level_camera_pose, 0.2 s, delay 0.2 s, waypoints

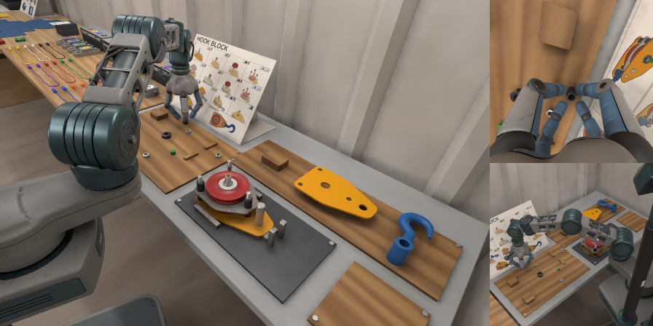R -199 504 952, 0 100 0, 97 0 25, 29, tips 0 -24 157, 24 0 158, 0 24 157, -24 0 157. Base. Camera 540, 3 60 80, 100 -5 0
R450626488500600500597500525029t500500500i500500500m500500500r500500500 B500500500

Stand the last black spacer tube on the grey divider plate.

R450628488500600500597500525029 B500500499
